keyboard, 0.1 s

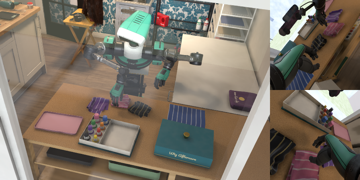R -35 1141 1409, 7 99 12, -48 14 -87, 41, tips 15 19 124, 24 74 125, 7 75 125, -10 40 66, -22 39 59. L 242 1073 1532, 0 100 0, 60 0 80, 19, tips 15 -30 124, 23 -63 125, 6 -64 125, -10 -40 66, -21 -39 59. Base. Camera 1993, 4 59 81, 100 -7 0

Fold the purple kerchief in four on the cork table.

R> a2 f1 s1 e4 x6 thumb 0 5 0 index -1 -4 -1 middle 0 -5 0
